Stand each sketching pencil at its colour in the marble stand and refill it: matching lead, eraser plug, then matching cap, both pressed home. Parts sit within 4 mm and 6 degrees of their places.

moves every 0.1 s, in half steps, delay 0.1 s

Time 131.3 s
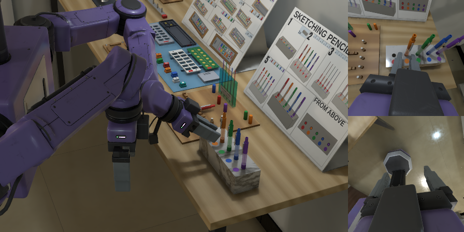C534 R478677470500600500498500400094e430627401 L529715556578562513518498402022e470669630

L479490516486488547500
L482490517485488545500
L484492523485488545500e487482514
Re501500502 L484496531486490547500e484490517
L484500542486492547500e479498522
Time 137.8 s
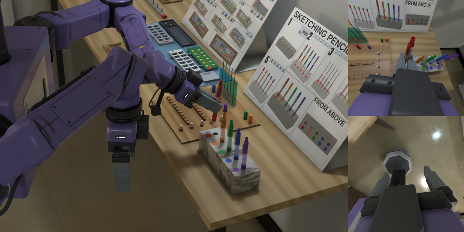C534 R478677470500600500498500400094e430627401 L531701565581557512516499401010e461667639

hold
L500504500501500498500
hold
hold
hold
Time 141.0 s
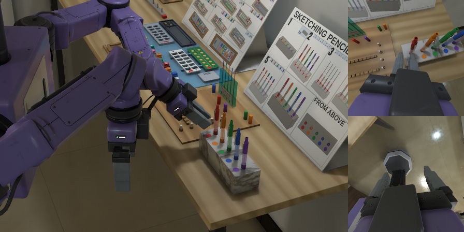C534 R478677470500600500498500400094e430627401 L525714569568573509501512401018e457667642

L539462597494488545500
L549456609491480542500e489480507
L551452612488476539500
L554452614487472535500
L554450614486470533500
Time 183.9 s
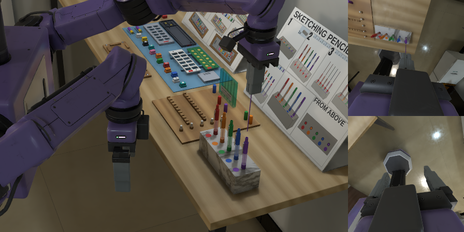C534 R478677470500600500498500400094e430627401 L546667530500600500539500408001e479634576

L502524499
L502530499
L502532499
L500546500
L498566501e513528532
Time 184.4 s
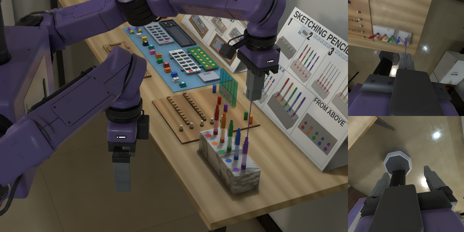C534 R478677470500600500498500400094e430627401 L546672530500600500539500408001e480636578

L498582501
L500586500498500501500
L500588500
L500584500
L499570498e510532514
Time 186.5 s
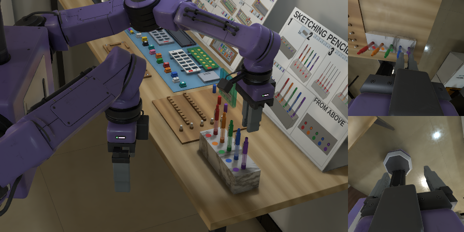C534 R478677470500600500498500400094e430627401 L548696537500600499536499407014e483646591

L496550628496520499500e476528610
L486550624496522499500e467530608
L478552624496522499500e461532606
L474552623496522499500e457532599
L470552624496520501500e447536595
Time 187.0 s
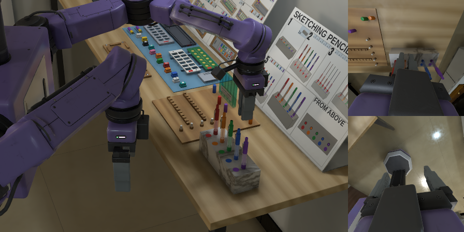C534 R478677470500600500498500400094e430627401 L548706564501600495521495402014e478652614

L469552622498522501500e445534586
L468550619496520501500e443534578
L470550612498520499500e446530567
L478550587498516499500
L486550554
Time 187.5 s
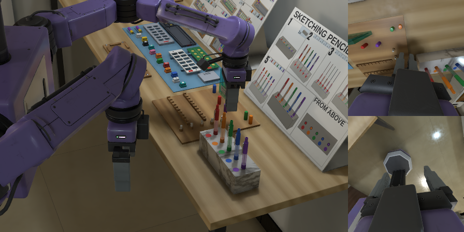C534 R478677470500600500498500400094e430627401 L541717590500600492506492400014e467660633

L494534524
hold
L499504502
hold
hold
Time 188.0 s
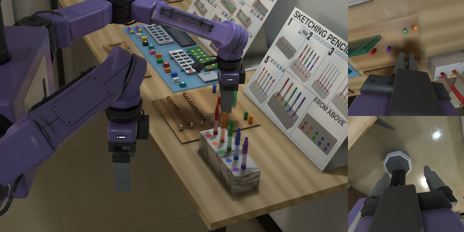C534 R478677470500600500498500400094e430627401 L539724597500600492501492400014e463662637

hold
hold
L501508498
L501520498
L500534500501502502500
L500540500
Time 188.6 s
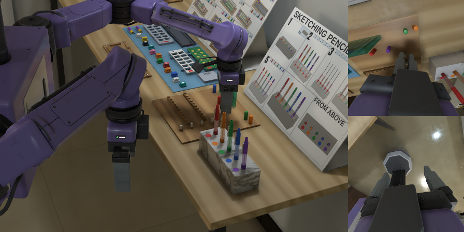C534 R478677470500600500498500400094e430627401 L539725597501600492502492400014e463663637

L500530500
L500516500
hold
hold
hold
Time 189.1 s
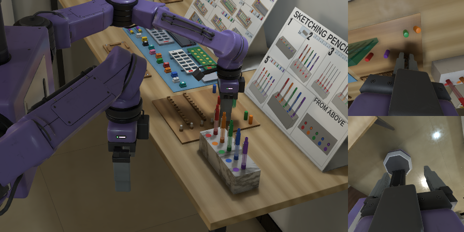C534 R478677470500600500498500400094e430627401 L539731597500600492501492400014e464664636

L500500500498500501497
L500500500498500501496
hold
L500500500500500500497
hold
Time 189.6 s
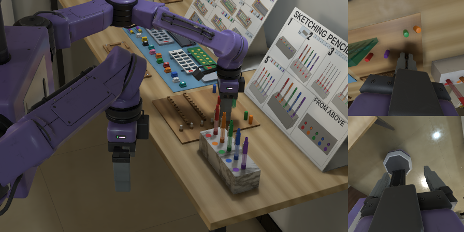C534 R478677470500600500498500400094e430627401 L539731597499600491501491400006e464665636

hold
L500500500
hold
L500500500499500498509
hold
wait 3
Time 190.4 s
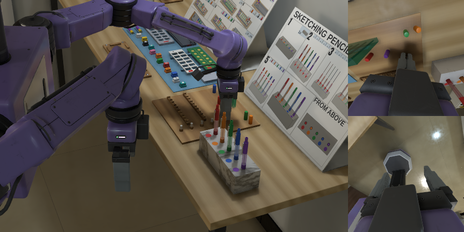C534 R478677470500600500498500400094e430627401 L539731597500600491501491400006e464664636

hold
L499478498
L501454489e505488496
L506432461502500501500e516478483
L509424427504500501500e532476466
L512428399
L514430384504500501500
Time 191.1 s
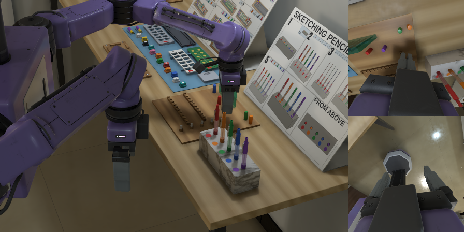C534 R478677470500600500498500400094e430627401 L540721592500600492501492400006e466662634

L515436380504500501500
L514436378504500501500e551464420
L514438378504500499500e547466415
L514438376504500499500e543468407
L513442374504500499500e540468398
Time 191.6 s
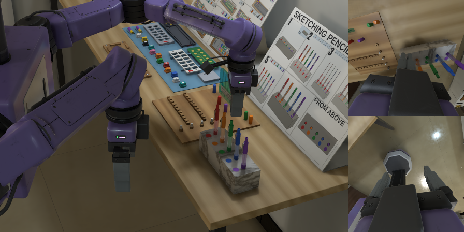C534 R478677470500600500498500400094e430627401 L543707566499600495501495400006e476654619

L513446374504500499500e536468389
L515450374504500499500e529474380
L515456380504500499500e521478378
L511466397504500499500e513486389
L509476421
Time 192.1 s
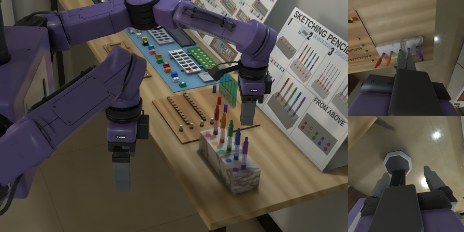C534 R478677470500600500498500400094e430627401 L546696540499600499501499400006e483647595

L506486453
hold
hold
hold
hold
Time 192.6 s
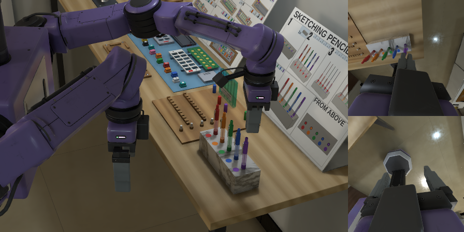C534 R478677470500600500498500400094e430627401 L547692529500600500501500400006e484646583

hold
hold
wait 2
L498512501500500500490
L496524501
L496530501
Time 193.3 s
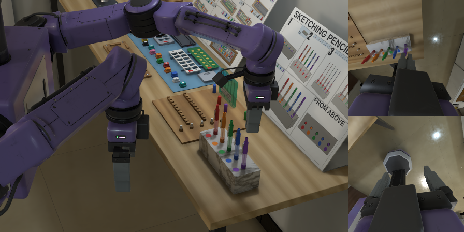C534 R478677470500600500498500400094e430627401 L547693529500600500501500400005e484646583

L498526501
L498516501
hold
L500502500
hold
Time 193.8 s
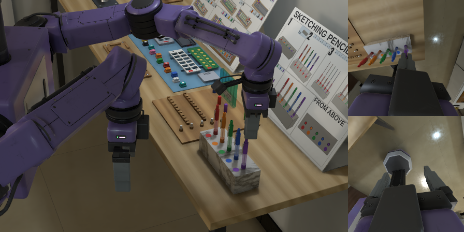C534 R478677470500600500498500400094e430627401 L547697529500600500501500400005e484648585

hold
L500506500
L500510500
L501512502
L501516502
hold
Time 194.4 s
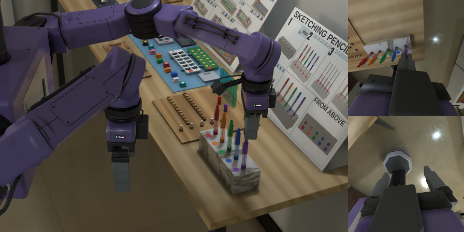C534 R478677470500600500498500400094e430627401 L547698529500600500501500400005e484648585

L500518500
hold
hold
L502510499
L502502499501498502500
L502498499501492502500
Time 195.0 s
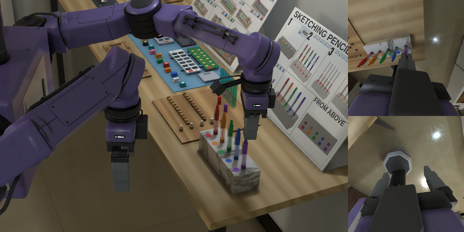C534 R478677470500600500498500400094e430627401 L547698529500600500501500400005e484648585

L502496501501484502500e498502501
L501494502500480500500
L499492502500478500500
L498492501
hold
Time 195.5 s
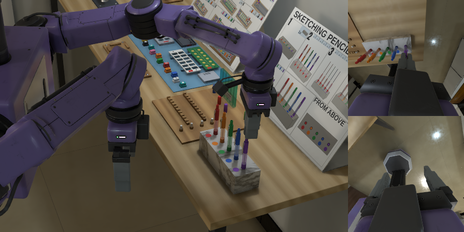C534 R478677470500600500498500400094e430627401 L547697529499600500511500401005e484648585

L500498500
hold
L500500500
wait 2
L500506500
L500512500
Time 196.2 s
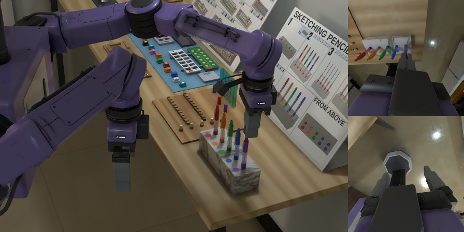C534 R478677470500600500498500400094e430627401 L547696529499600500515500401005e484647584

hold
hold
hold
L500502500500498500510
L500502500500498500509
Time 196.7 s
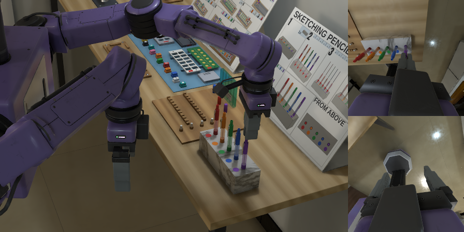C534 R478677470500600500498500400094e430627401 L547698529499600500515500401005e484647585

hold
hold
L499488502
L498466507
L492456531498502499500
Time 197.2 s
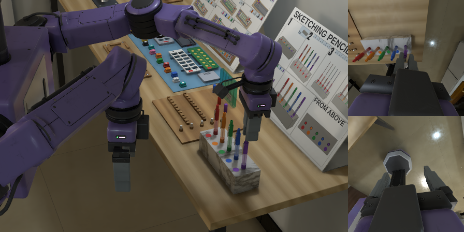C534 R478677470500600500498500400094e430627401 L547698529499600500515500401014e484647585

L484462571496506499500e489482580
L475488606496508499500e483496619
L472516626496508501500e474514634
L471540628496508501500e466524632
L472556624496508501500e461536623
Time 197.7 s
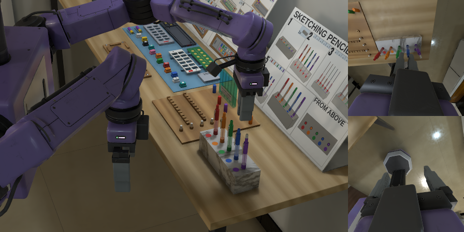C534 R478677470500600500498500400094e430627401 L544692544500600498512498401014e481645601

L470564618496508501500
L470568618496506501500
L470570618496506501500
L472572618496506501500e443546586
L473572615496508501500
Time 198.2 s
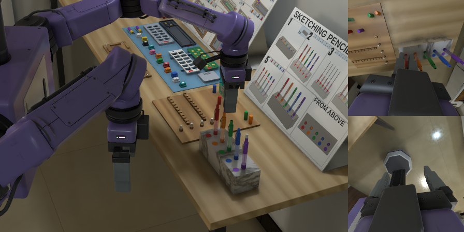C534 R478677470500600500498500400094e430627401 L538705570501600494507494400014e472652625

L473572613496508501500
L478568595
L483564567498504501500
L491550536
hold
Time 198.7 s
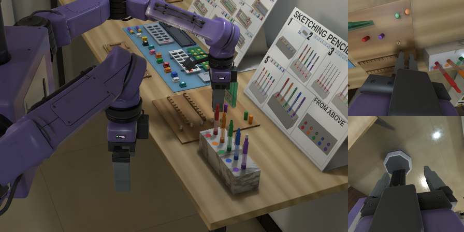C534 R478677470500600500498500400094e430627401 L533720592500600491502491400014e461660639

hold
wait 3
L500500500
hold
hold
L498510501
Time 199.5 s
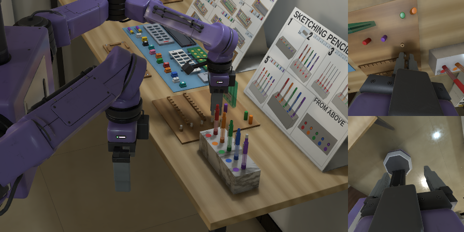C534 R478677470500600500498500400094e430627401 L532724594500600491501491400014e460661640

L498520501
L498534501e501518502
L499538498
L500532500
hold
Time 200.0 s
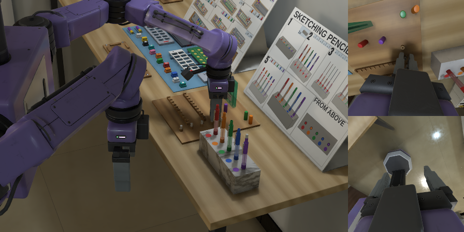C534 R478677470500600500498500400094e430627401 L532729594500600491501491400014e460664640

L500504500
hold
hold
L500500500499500498497
L500500500499500498496
hold
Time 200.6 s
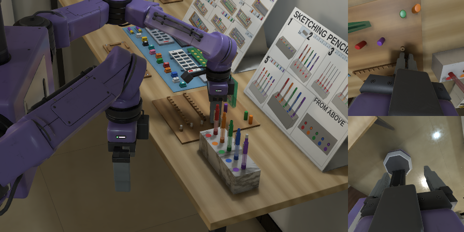C534 R478677470500600500498500400094e430627401 L532731594500600491501491400010e460664640

L500500500500500500497
hold
hold
hold
hold
L499480498
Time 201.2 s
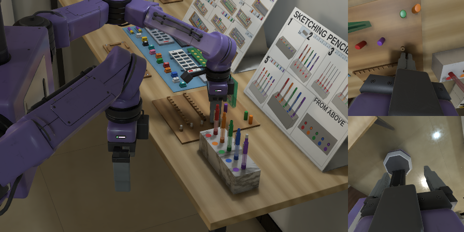C534 R478677470500600500498500400094e430627401 L532731594500600491501491400005e460664640

L502460493
L511438472502500499500
L521430447
L532430421504500501500e552472448
L537434407504500501500e559474436
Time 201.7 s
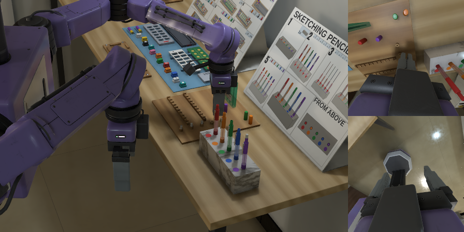C534 R478677470500600500498500400094e430627401 L534721588501600492501492400005e462661638

L539438398506500500500e562474425
L538438396
L534440395506500500500
L529440395
L522442392504500501500e541470408
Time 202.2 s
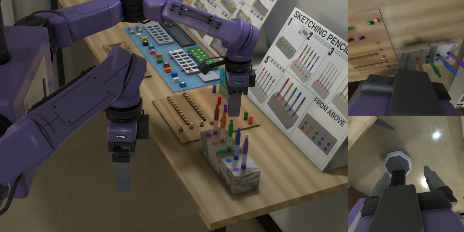C534 R478677470500600500498500400094e430627401 L542708567500600496502496400005e474654622

L516442392504500499500
L506444395504500499500
L499448399504502499500
L493458415504500499500e512478430
L491470436
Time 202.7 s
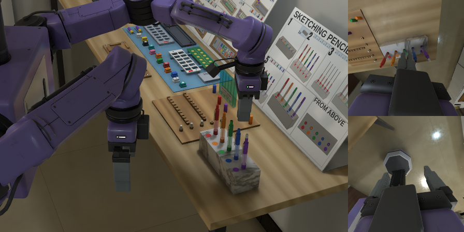C534 R478677470500600500498500400094e430627401 L544696544499600499501499400005e482647602

L494482462
hold
hold
hold
hold
hold
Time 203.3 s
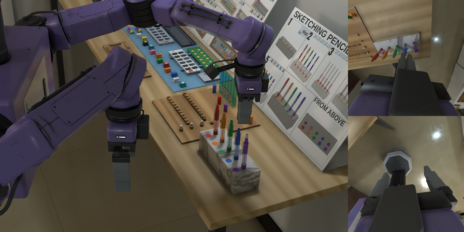C534 R478677470500600500498500400094e430627401 L543692538500600500502500400006e483645595

hold
L500500500500500500496
L500500500500500500497
hold
L500500500500500500509
hold
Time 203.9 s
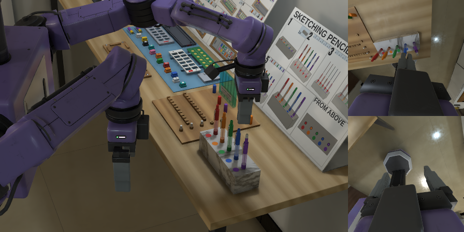C534 R478677470500600500498500400094e430627401 L543693538500600500502500400005e483645595

hold
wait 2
L498512501499500498490
L497524503
L497530503
L499526502499500498500
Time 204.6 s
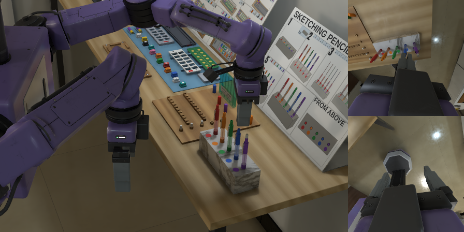C534 R478677470500600500498500400094e430627401 L543695538501600500502500400005e483646596

L501516502
hold
hold
L500506500
L500510500
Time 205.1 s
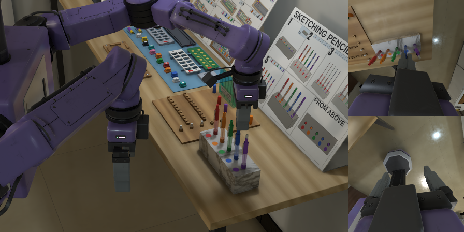C534 R478677470500600500498500400094e430627401 L543697538501600500502500400005e483647597

L500512500
L500514500
L500516500
L502516499
L500518500
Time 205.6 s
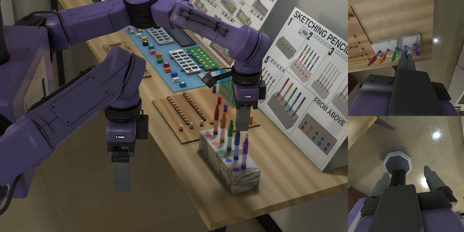C534 R478677470500600500498500400094e430627401 L543698538502600500502500400005e483647597

hold
L502510501
L502502501
L502498501501492502500
L500496500501484502500e499498498
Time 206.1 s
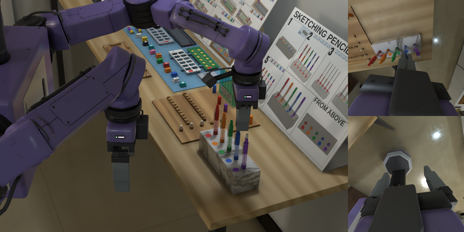C534 R478677470500600500498500400094e430627401 L543698538501600500502500400005e483647597

L500492500500478500500
L498490501500478500500
hold
L500496500500492500500
L500498500
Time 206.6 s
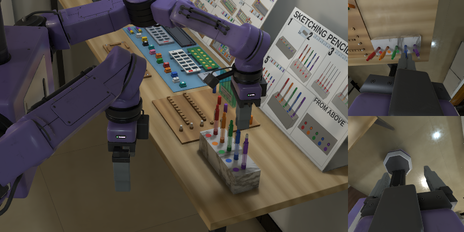C534 R478677470500600500498500400094e430627401 L543697538501600500515500401005e483645597

hold
hold
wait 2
L500506500
L500512500
L501512502
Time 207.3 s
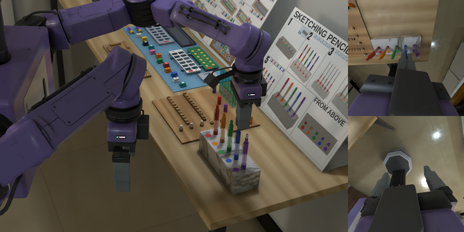C534 R478677470500600500498500400094e430627401 L543697538501600500515500401005e482645597

hold
hold
L500502500
hold
L500502500500500500510
L500502500500500500509
